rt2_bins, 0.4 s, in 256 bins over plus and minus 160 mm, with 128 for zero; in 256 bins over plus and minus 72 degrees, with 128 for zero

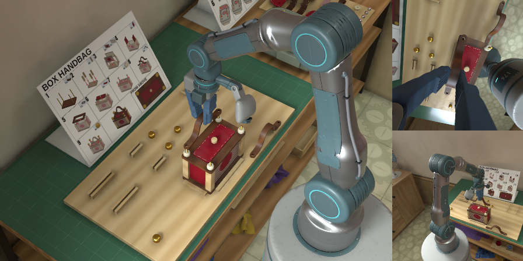R 456 9 221, 0 0 -100, -99 -17 0, 17. Camera -260 774 1404, 45 -46 -76, -71 -70 0

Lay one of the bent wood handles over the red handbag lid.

0 129 127 124 127 127 127 254
